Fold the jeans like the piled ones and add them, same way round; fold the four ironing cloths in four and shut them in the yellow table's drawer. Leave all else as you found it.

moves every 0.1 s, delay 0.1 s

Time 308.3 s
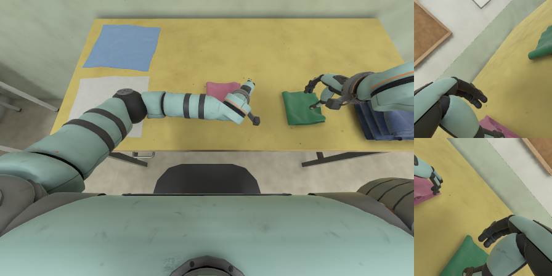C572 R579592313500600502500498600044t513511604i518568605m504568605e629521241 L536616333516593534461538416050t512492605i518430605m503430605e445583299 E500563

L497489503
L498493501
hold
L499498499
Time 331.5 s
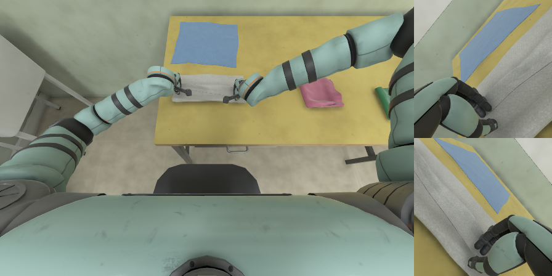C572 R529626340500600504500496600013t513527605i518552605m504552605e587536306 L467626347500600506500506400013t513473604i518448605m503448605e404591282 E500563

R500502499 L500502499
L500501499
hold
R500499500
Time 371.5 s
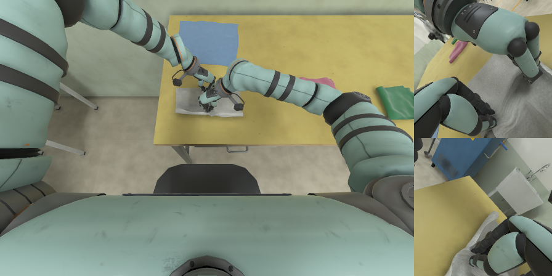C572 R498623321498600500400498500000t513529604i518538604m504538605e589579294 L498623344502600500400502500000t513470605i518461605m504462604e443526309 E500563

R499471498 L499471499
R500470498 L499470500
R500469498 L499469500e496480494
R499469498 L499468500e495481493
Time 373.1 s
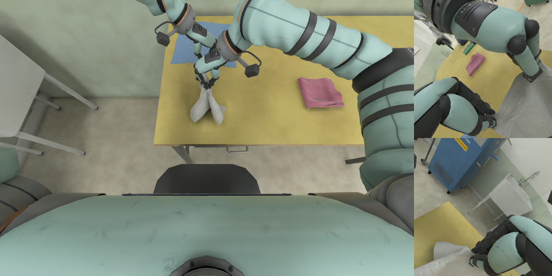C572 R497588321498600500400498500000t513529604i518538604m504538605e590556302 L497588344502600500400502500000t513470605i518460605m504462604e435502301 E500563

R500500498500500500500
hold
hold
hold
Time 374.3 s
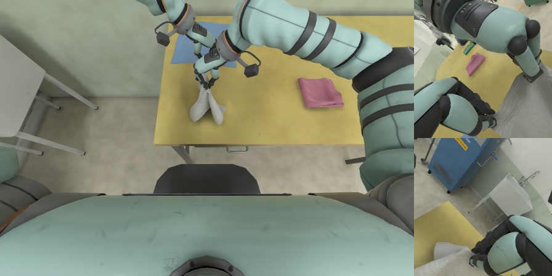C572 R497588321498600500400498500000t513529604i518538604m504538605e590556303 L497588344502600500400502500000t513470605i518460605m504462604e435502301 E500563

hold
hold
hold
R500499497 L499501498497500500500
R500499495 L499503496494500500500
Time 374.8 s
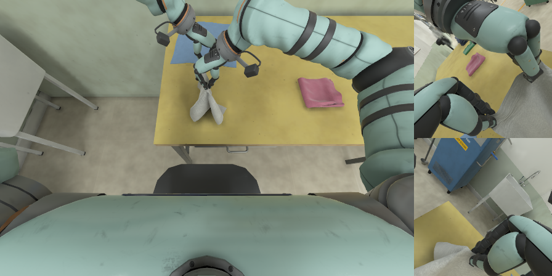C572 R497588321498600500400498500000t513529604i518538604m504538605e590556303 L497588344502600499400502500000t513470605i518460605m504462604e435502301 E500563

R499499494 L499505495492500500500
R499499494 L500506494491500500500e500516508
R500498494 L500507493490500501500e500517508
R500498493 L499507493490500501500e499518508
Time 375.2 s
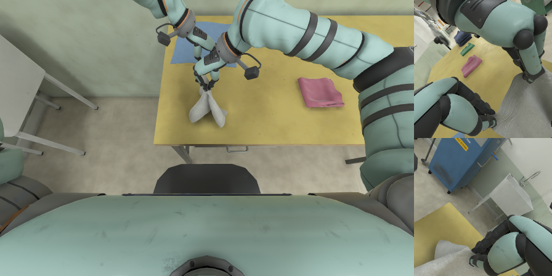C572 R497588319498600500400498500000t513529604i518538604m504538605e590556302 L497591341502599486400502500000t513470605i518460605m504462604e436506303 E500563

R500498493 L499508492489501500500e498520508
R500498493 L499508492489500499500
R499498493 L499508492489500500500
R499498493 L499508491488500500500
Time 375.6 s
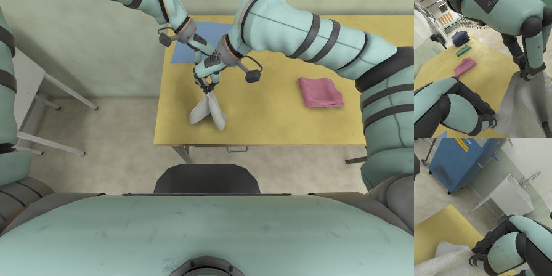C572 R497587317498600500400498500000t513529604i518538604m504538605e591556302 L497595338502595470400502500000t513470605i518461605m504462604e435512306 E500563

R500497493 L500508490488500500500
R500497493 L500507490489500500500e500522507
R500497493 L499507490489500500500
R499498493 L498507490490500500500
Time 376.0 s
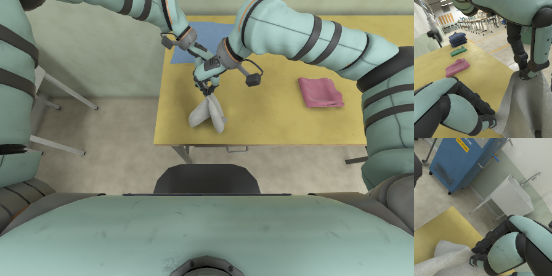C572 R497587314498600500400498500000t512529604i518538604m504538606e591555302 L497598333501588453400501499000t513470605i518461605m504462604e436520308 E500563

R499498493 L499506490490500500500
R500497494 L500505490491500500500
R500497495 L500505491492500500500
R500497495 L500504492493500500500
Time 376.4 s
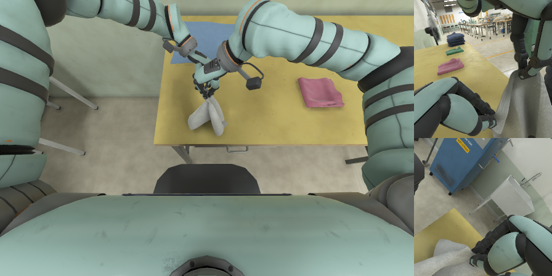C572 R497587312498600500400498500000t512530604i518538604m504539606e592555302 L497601329502580441400501499000t513470605i518461605m504462604e437525309 E500563

R500498496 L499502495496500500500
L499500497
hold
hold
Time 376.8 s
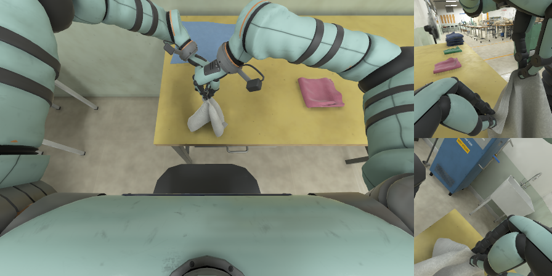C572 R497587311498600500400498500000t512530604i518538604m504539606e592555302 L497602327501577436400501499000t513470605i518461605m504462604e437528310 E500563

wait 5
Rt505533483
Rt504529486i497483490m501491493
Rt502512495i499499498m500505499
Rt501494500i500517501m500517500
Rt501488501i500521501m500517500
Rt501485501i500522500m501515499
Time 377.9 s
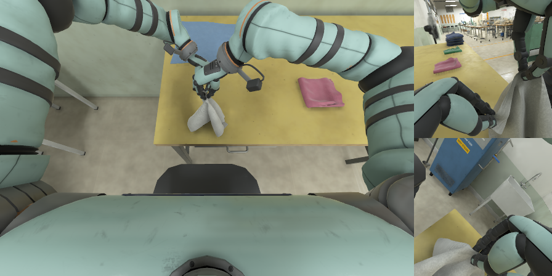C572 R497587311498600500400498500004t512530603i518546605m503548606e592555302 L497602327501577436400501499000t513470605i518461605m504462604e437528310 E500563

Rt500490501i500512500m500510499
Rt500496500i500504500m500505499
Rm500502500
Ri500499500
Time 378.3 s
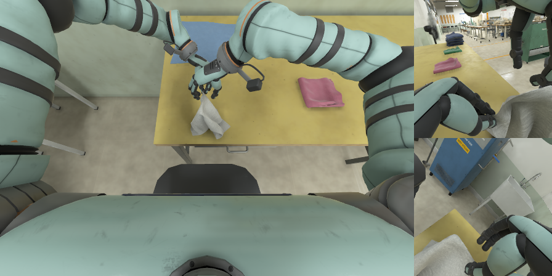C572 R497587311498600500400498501031t513518604i518562605m504561605e592555302 L497602327501577436400501499000t513470605i518461605m504462604e437528310 E500563

Ri500499500
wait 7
R505490498500504501500 L500498500499500500500
R510481497501507501500 L500497502
R514478496501509502500 L500496503
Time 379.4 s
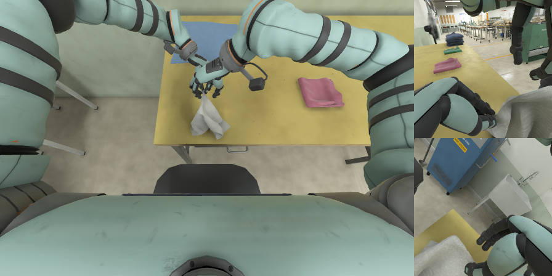C572 R499584311497600500400497505031t513517604i518561605m504561605e593554301 L497602328501577436400501499000t513470605i518461605m504462604e438528310 E500563

R518480496500511502500 L500495504
R521487498500512501500 L500493504501500500500
R524494500500513500500 L499491505503500500500
R528498501500514500500 L499488504507500500500
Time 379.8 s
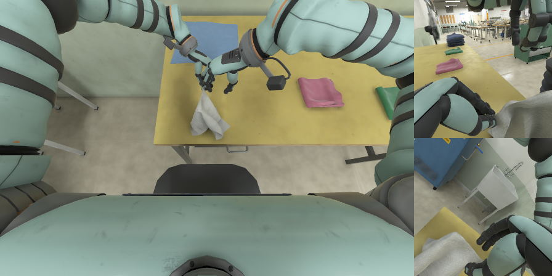C572 R507578310495600502402495522031t513517604i518561605m504561605e602548297 L497600330501577437400501499000t513470605i518461605m504462604e438528310 E500563

R532499502500514500500 L500485504510500500500
R533498502500514500500 L500481504512500500500
R533499503500514499500 L499479503514500500500
R532499504500513499500e521493473 L499478503516500500500
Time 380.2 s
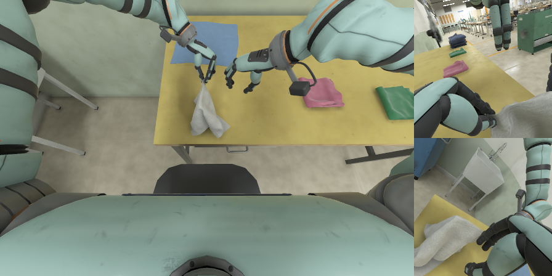C572 R522577312495600503410495542031t513517604i518561605m504561605e614544285 L497594333501586450400501499000t513469605i518461605m504462604e436521308 E500563

R531498504500513500500e519494472 L499477504516500499500
R529499504500513500500 L499476504516501499500
R527499505500512499500 L499475505516501500500
R526499505500511499500 L499473507516500500500
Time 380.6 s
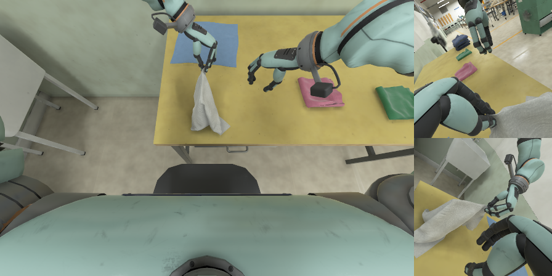C572 R536577314496600503420495560031t513517604i518561605m504561605e623540273 L497584336502596473400502500000t513469605i518460605m504462604e432508304 E500563

R525499505500511500500 L499470508516500500500
R523501505499512500500 L499467509516500500500
R522502505499511499500 L499466509516500500500
R520503505500510499500 L499465510516500500500
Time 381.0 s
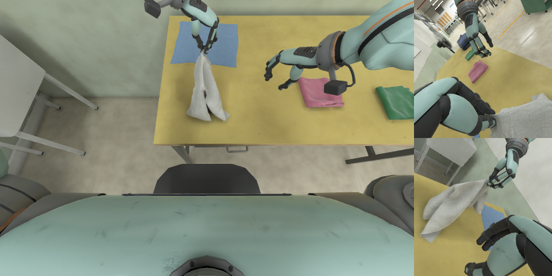C572 R547578317496600503432495573031t513517604i518561605m504561605e628534262 L497571342502600498400502501000t512469605i518460605m504462604e429497298 E500563

R518504505500509499500 L499465510515500500500
R516504504499508499500 L499466511513500500500
R513504504499507499500 L499468510512500500500m501509495
R510505504500506499500 L499469510511500499500
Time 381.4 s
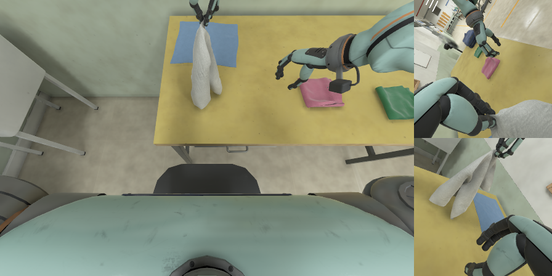C572 R555580320498600502442497581031t513517604i518561605m504561605e629531257 L497556347501598519400501501000t512469605i518460605m504462604e428488291 E500563

R509505504500506499500 L499470509511500499500
R507504503499505499500 L499471508510500500500
R505504503500503499500 L498473508509500500500
R503504503500502499500 L499475507508500500500
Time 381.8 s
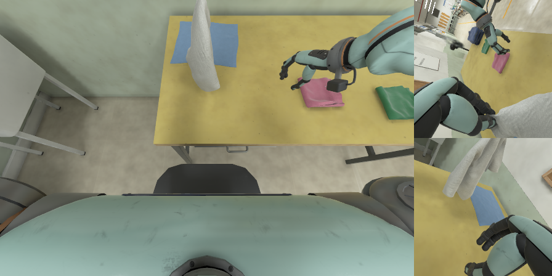C572 R559583322499600502448498586031t513517604i518561605m504561605e629531256 L497544352502594534400501501000t512469605i518461605m503463604e428484286 E500563

R502503502500502499500 L499478506507500500500
R500501501500502500500 L499487503
R499499499
L499498499
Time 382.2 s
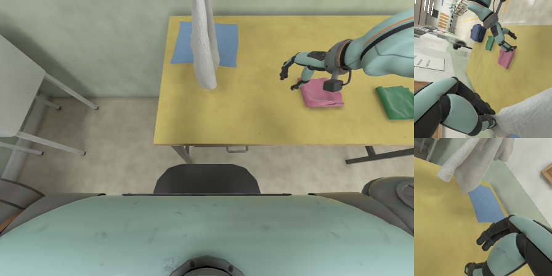C572 R560585323499600501451499587031t513517604i518561605m504561605e629533256 L497536355502591541400501501000t512469605i518461605m503463604e428481284 E500563

hold
hold
hold
L498499498
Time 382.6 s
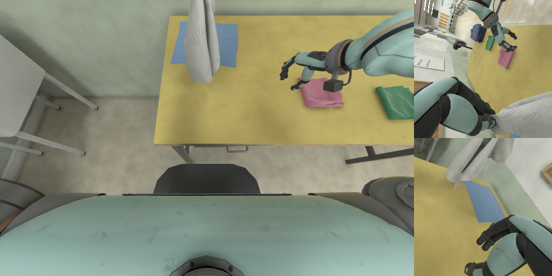C572 R560585323499600501451499587031t513517604i518561605m504561605e629532256 L497536355502591541400501501000t512469605i518461605m503463604e429481284 E500563

R498498499
hold
hold
hold
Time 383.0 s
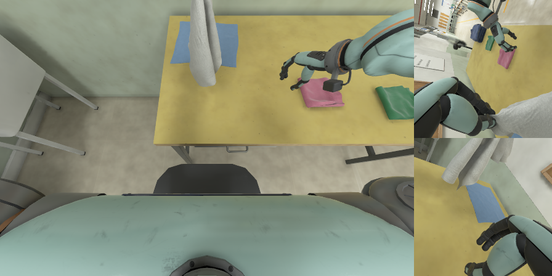C572 R560585323499600501451499587031t513517604i518561605m504561605e629533256 L497537355502591541400501501000t512469605i518461605m503463604e428481284 E500563

hold
hold
hold
hold
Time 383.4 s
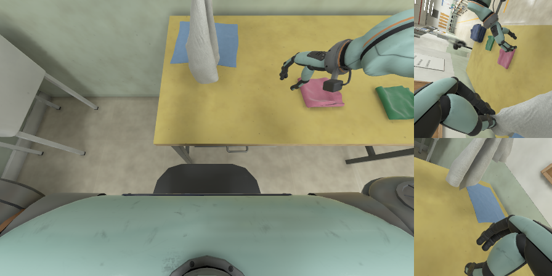C572 R560585323499600501451499587031t513517604i518561605m504561605e629533256 L497537355502591541400501501000t512469605i518461605m503463604e428481284 E500563

hold
hold
hold
hold
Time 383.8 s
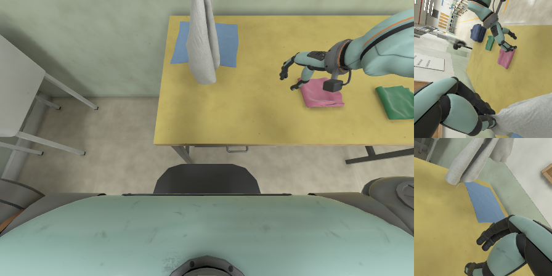C572 R560585323499600501451499587031t513517604i518561605m504561605e629533256 L497537355502591541400501501000t512469605i518461605m503463604e428481284 E500563

hold
hold
hold
hold
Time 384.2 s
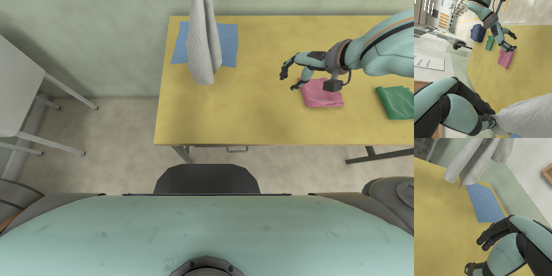C572 R560585323499600501451499587031t513517604i518561605m504561605e629533256 L497537355502591541400501501000t512469605i518461605m503463604e428481284 E500563

hold
hold
hold
hold
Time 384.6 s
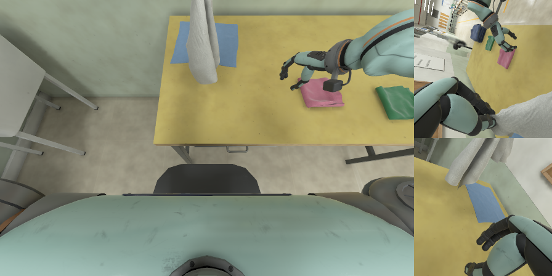C572 R560585323499600501451499587031t513517604i518561605m504561605e629533256 L497537355502591541400501501000t512469605i518461605m503463604e428481284 E500563

hold
hold
hold
hold
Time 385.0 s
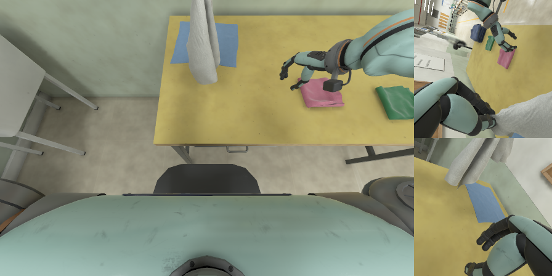C572 R560585323499600501451499587031t513517604i518561605m504561605e629533256 L497537355502591541400501501000t512469605i518461605m503463604e428481284 E500563

hold
hold
hold
hold
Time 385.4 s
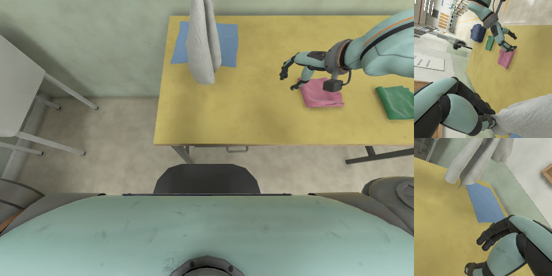C572 R560585323499600501451499587031t513517604i518561605m504561605e629533256 L497537355502591541400501501000t512469605i518461605m503463604e428481284 E500563

hold
hold
hold
hold
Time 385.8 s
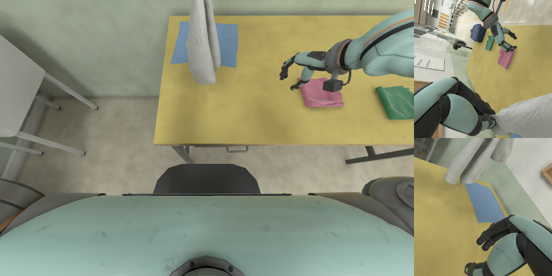C572 R560585323499600501451499587031t513517604i518561605m504561605e629533256 L497537355502591541400501501000t512469605i518461605m503463604e428481284 E500563

hold
hold
hold
hold
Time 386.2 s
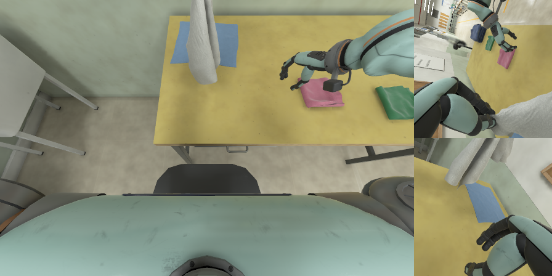C572 R560585323499600501451499587031t513517604i518561605m504561605e629533256 L497537355502591541400501501000t512469605i518461605m503463604e428481284 E500563

hold
hold
hold
Li496523486
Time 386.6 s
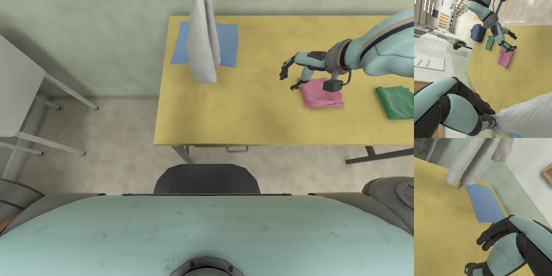C572 R560585323499600501451499587031t513517604i518561605m504561605e629533256 L497537355502591541400501501000t512469605i518461605m503463604e428481284 E500563

hold
hold
hold
Li496523486
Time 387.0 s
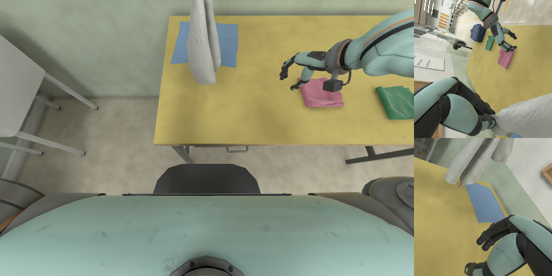C572 R560585323499600501451499587031t513517604i518561605m504561605e629533256 L497537355502591541400501501000t512469605i518460605m503463604e428481284 E500563

hold
hold
hold
hold
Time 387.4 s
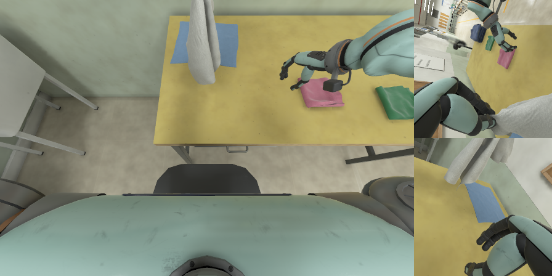C572 R560585323499600501451499587031t513517604i518561605m504561605e629533256 L497537355502591541400501501000t512469605i518460605m503463604e428481284 E500563

hold
hold
hold
hold
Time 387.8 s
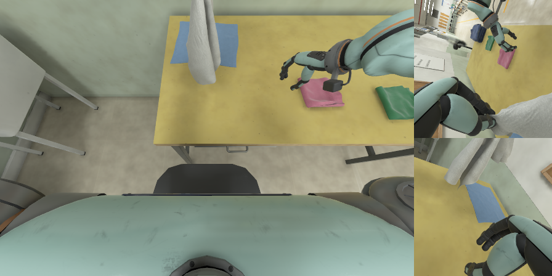C572 R560585323499600501451499587031t513517604i518561605m504561605e629533256 L497537355502591541400501501000t512469605i518460605m503463604e428481284 E500563

hold
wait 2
R497499499500501504500t500495500i500505500m500505500 L498496498
R496499500500503508500 L498494497
R495498501500504509500t500496500 L499493496
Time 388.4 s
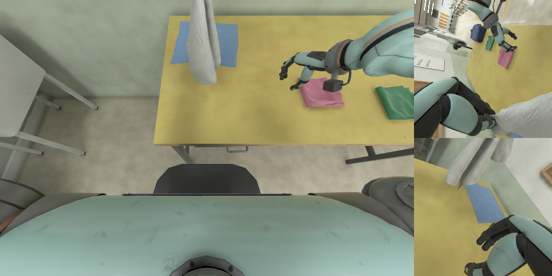C572 R559585323497600501451497587032t513517604i518561605m504561605e630533256 L497536355502591541400501501000t512469605i518460605m503463604e428481283 E500563

R495499501499504510500 L499493496
R494499502499504511500 L499492497
R494499502500504511500 L499492497
R493499502500505512500 L499492496
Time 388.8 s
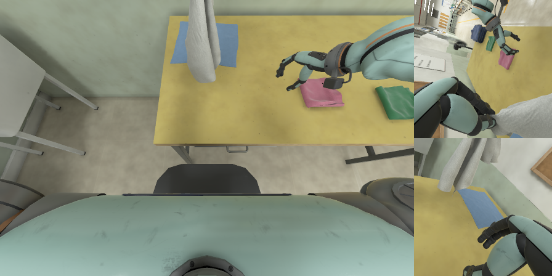C572 R557585324482598501458491590040t513513604i518566605m504566605e630533254 L497534354502591541400501501000t512469605i518460605m503463604e428480282 E500563

R493500502499505513500 L499491496e498501500
R492500502500505513500 L499491496
R492499502500505513500 L498491496
R491499502499505513500 L498490495
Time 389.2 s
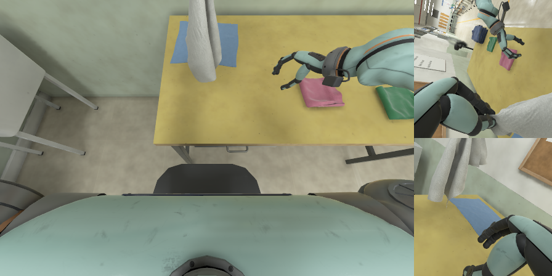C572 R553585325463593502467485593040t513513604i518566605m504566605e631534253 L497530353502591541400501501000t512469605i518460605m503463604e427479281 E500563

R491500502499505514500 L499491495e498500501
R490501502500505514500 L499491496e497502502
R490501503500506514500 L499491496e498501501
R489500503500506515500 L499490495
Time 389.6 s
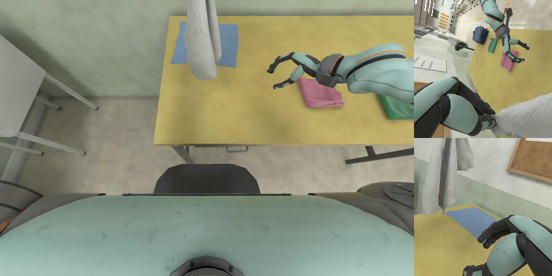C572 R549586327445583505478480596040t513513604i518566605m504566605e631539253 L497527352502591542400501501000t512469605i518460605m503463604e426479280 E500563

R489500502500506515500 L498489495
R489501502499506515500 L498490495
R488501503499506515500 L499490495
R487501503500506515500 L499490495
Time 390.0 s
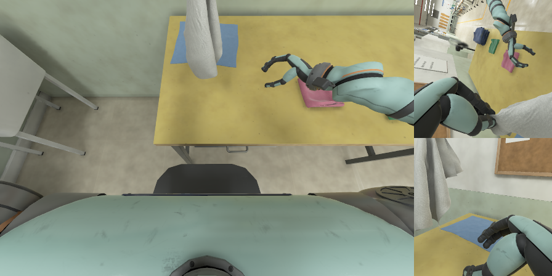C572 R544586329428568509492478597040t513513604i518566605m504566605e631551252 L497523350502591541400501501000t512469605i518460605m503463604e426478279 E500563

R488501503500506515500 L499490495e499501501
R488501503500506515500 L499490495e498502502
R487501503500506514500 L498490495e499501501
R486501503500506514500 L498490495
